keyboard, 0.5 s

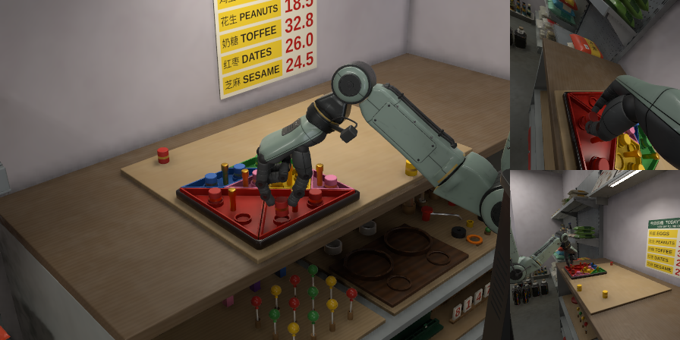R 24 652 1129, -4 100 0, -100 -4 6, 10, tips 20 37 148, 21 77 150, 8 53 80, -14 50 72. Base. Camera 726, -2 46 89, 100 4 0

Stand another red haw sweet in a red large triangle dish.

> f15 x10 thumb 1 -2 1 index 0 2 0
